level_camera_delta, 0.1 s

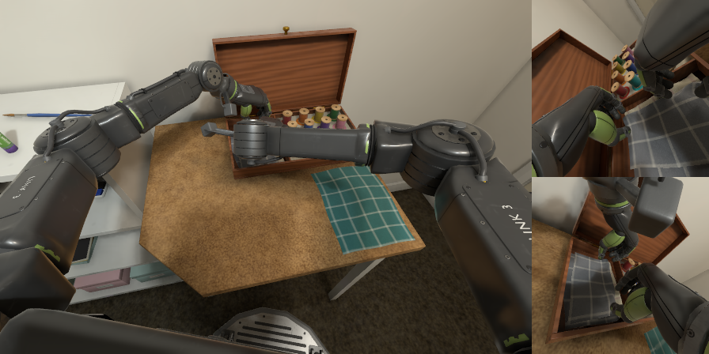R 1 452 461, 6 97 24, 27 -24 93, 25, tips 15 27 124, 21 67 125, 4 66 125, -13 66 122, -28 67 109. L -25 454 578, 7 98 18, -91 14 -40, 24, tips 15 -26 124, 21 -67 125, 4 -62 125, -12 -63 121, -28 -68 109. Base. Head 9 52. Camera 515, 0 79 62, 100 0 0

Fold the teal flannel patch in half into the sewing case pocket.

R502499501500501500501t500500500i500500500m500502500r500501500l500502500 L503500500500500500501t500499500i500500500m500496500r500497501l500499500 B500500500
